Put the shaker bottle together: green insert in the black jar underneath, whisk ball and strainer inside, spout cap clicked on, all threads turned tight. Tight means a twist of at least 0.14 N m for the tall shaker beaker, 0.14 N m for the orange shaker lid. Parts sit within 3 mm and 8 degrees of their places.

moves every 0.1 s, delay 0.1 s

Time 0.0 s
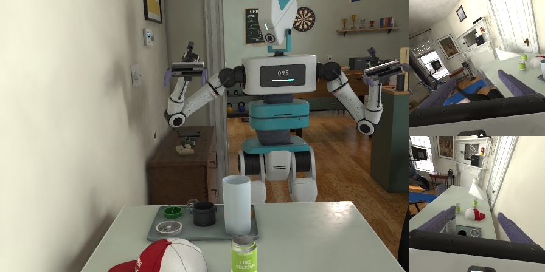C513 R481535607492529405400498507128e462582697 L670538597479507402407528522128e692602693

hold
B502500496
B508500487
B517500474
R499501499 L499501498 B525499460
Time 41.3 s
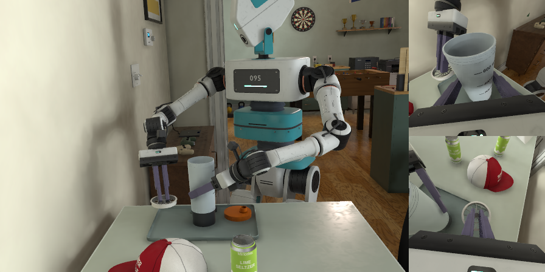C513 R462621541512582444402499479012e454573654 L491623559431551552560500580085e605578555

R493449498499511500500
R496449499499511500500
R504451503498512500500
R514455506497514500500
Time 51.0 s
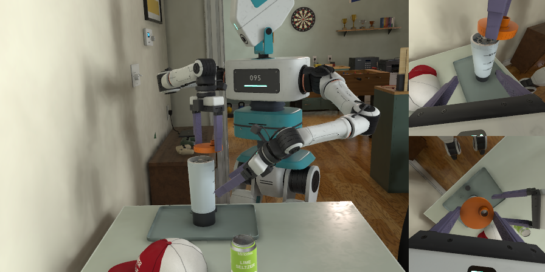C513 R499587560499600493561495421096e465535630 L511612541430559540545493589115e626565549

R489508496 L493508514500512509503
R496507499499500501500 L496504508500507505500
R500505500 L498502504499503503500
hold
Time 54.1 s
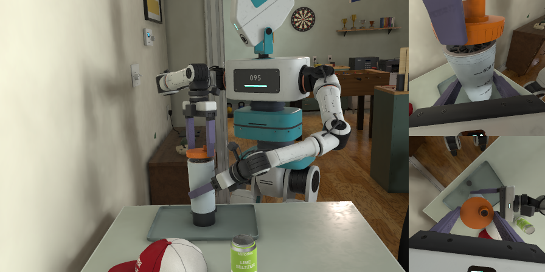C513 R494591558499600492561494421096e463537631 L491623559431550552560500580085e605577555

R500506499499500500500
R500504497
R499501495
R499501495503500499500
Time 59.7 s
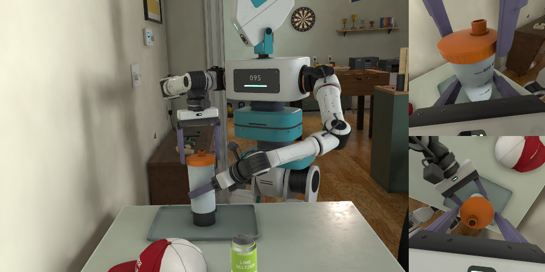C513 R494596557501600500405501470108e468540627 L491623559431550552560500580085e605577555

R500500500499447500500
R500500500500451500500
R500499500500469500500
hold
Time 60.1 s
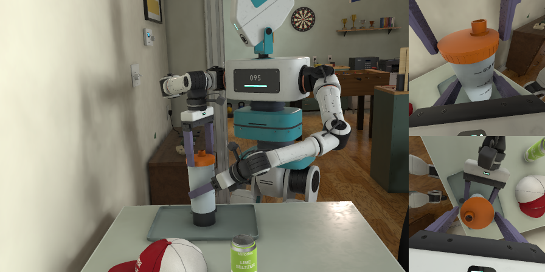C513 R494596557501600500454500411108e468539627 L491623559431550552560500580085e605577555

R500500500
R500500500500500500476
hold
hold
hold
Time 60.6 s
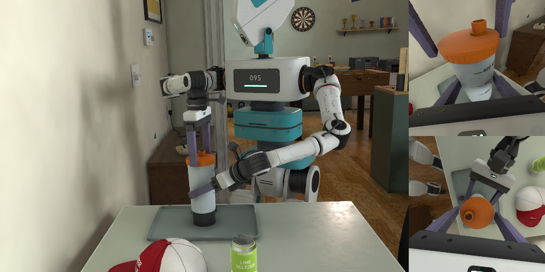C513 R494596557501600500463500407108e467539627 L491623559431550552560500580085e605577555

hold
hold
hold
hold
R500500500500523500500
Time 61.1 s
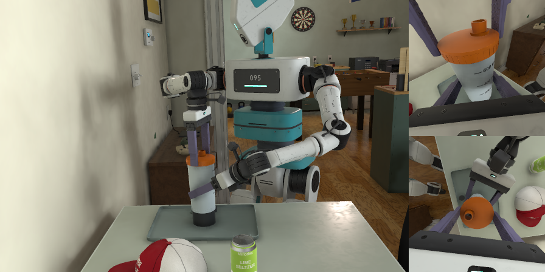C513 R494596557501600500463500407095e467539627 L491623559431550552560500580085e605577555

R500501500500545500500e500504499
R500501500500552500500 Le501497498
R500500500501553500500
R500500500501553499500
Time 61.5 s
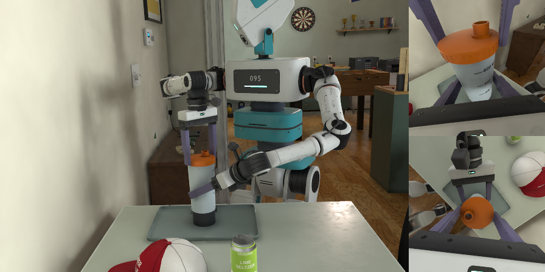C513 R494596557501600500410500456095e468540627 L491623559431550552560500580085e605577554

R500501500500553500500
R500501501500553500500
R500500500501553499500
R500500500501552499500e501505500
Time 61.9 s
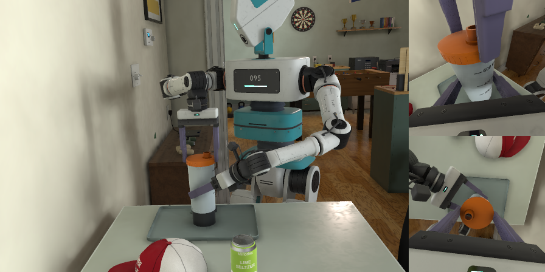C513 R494596557500600499403501525095e468540627 L491623559431550552560500580085e605577554

R501501500501552499500
R501501500501553499500
R500501500501553499500
R500500500500553499500
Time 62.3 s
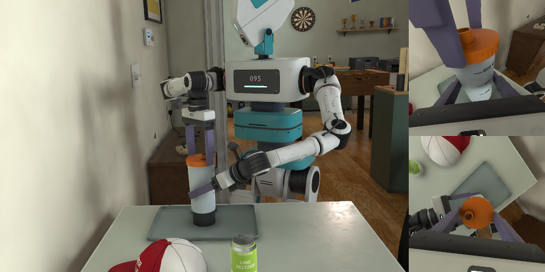C513 R494596557500600500450500587095e468542627 L491623559431550552560500580085e605577554

R500501500500551499500
R500500500500543499500
R500500500500533499500
R500500500500524499500
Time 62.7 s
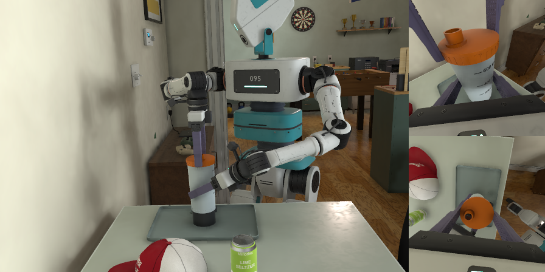C513 R494596557500600500518500598095e468542627 L491623559431550552560500580085e605577554

R500500500500518499500
R500500500500514499500
R500500500500511499500
R500500500500510500500
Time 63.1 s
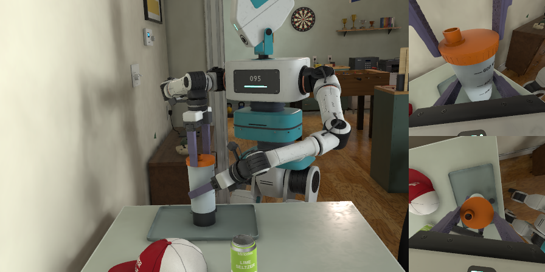C513 R494596557501600500543500590095e468543627 L491623559431550553561500579085e605577554

R500500500500511500500
R500500500500512500500
R500500500500499500500 L500500500500500500500
hold
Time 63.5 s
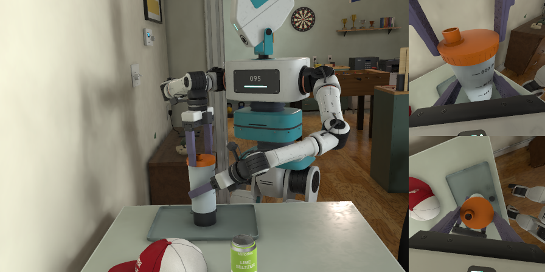C513 R494596557501600499549500587095e468543627 L491623560432550554562500579084e604577554

hold
hold
hold
R500500501500499500517
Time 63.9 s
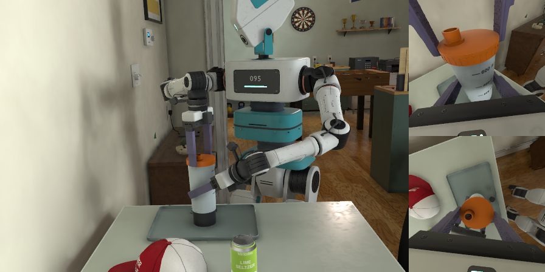C513 R494596557501600499548500588095e468543627 L491623560432550553562500579084e604577554

hold
hold
R500500500
hold
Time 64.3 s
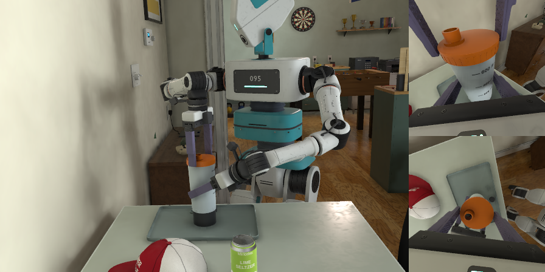C513 R494596557501600499547500588112e468543627 L491623559432550554562500579084e604577554

hold
R500498500
R500487500
R501474500500498500493
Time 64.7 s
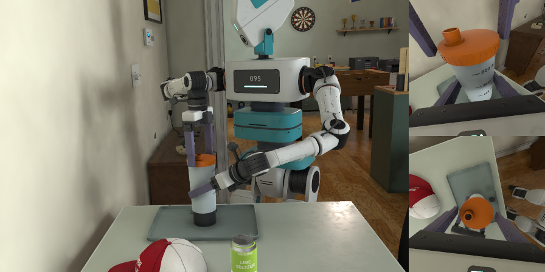C513 R494595557501600500547500588112e468543627 L491623560432550554562500579084e604577554

R502465505497488500500e493476506
R505462513494477500485e483475515
R508473526492469501500e474480524
R513490538492464502481e468492532
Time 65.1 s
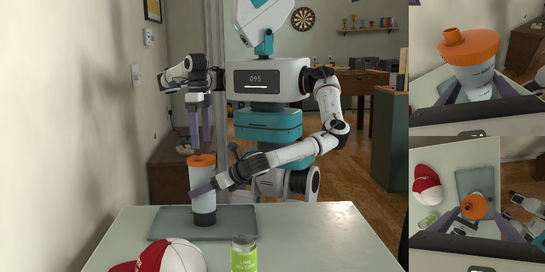C513 R496580561501600493525506597098e465534630 L491623560432550554562500578084e604577554

R513510540491459503500
R512526533490455504491
R509540522489455506500
R505548512489457508492
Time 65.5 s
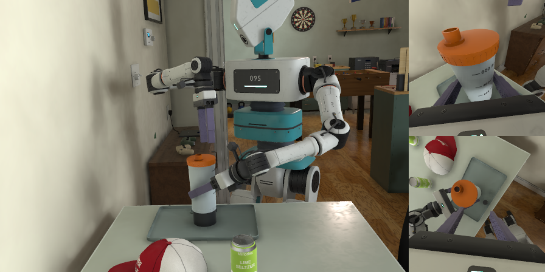C513 R501587576503598479462521590078e451536644 L491623560432550554562500578084e604577554

R503552504490460509500
R502552500490463510492
R501552498490464511500
R500552498489465512492
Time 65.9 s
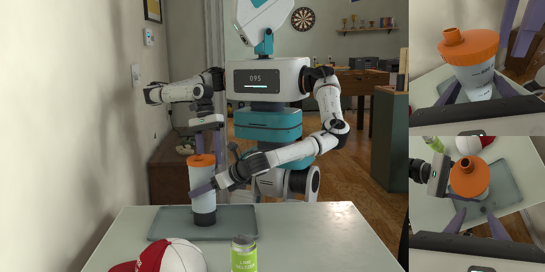C513 R502609578506594466416523549062e446549653 L491623560432550554562500578084e604577554

R500552498489466512500e497520516
R500550498489468513497e498517513
R500541498491474512500
R500529499493481509500
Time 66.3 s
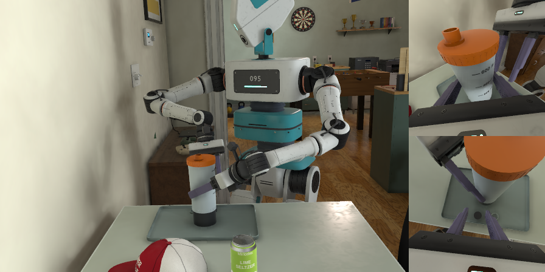C513 R502632577508589455400508499051e445558660 L491623560432550554562500578084e604577554

R499518499495489505500
R499510500498494503500
R500505500499497502500
hold
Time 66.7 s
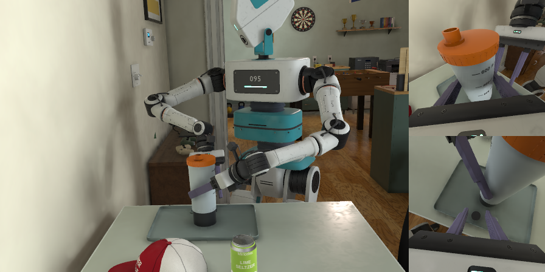C513 R502639577509587451402500482051e445562662 L491623560432550554562500578084e604577554

R500500500
hold
hold
hold
R500510500
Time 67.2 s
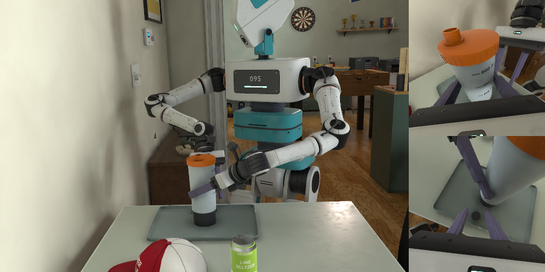C513 R502639577509587451402500482051e445562662 L491623560432550554562500578084e604577554

R500519500500501500500
R500520500
R500515499
R500511500
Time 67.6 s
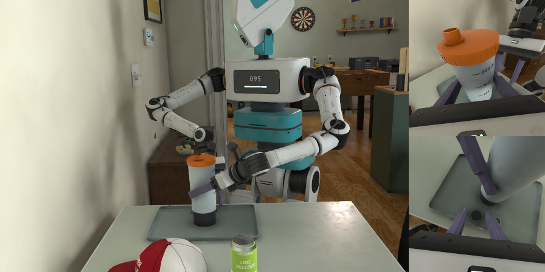C513 R502646576508587451401500483051e447566662 L491623560432550554562500578084e604577554

R500506500
R500503500
hold
hold
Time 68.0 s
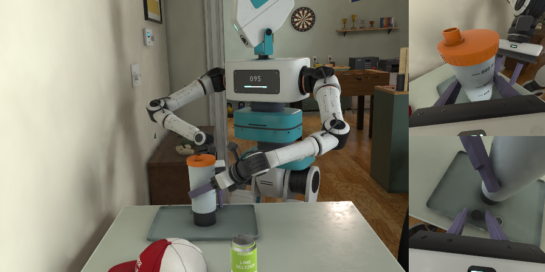C513 R502648576508587451401500483051e447568662 L491623560432550554562500578084e604577554

hold
R500499500500500500467
hold
R500500500
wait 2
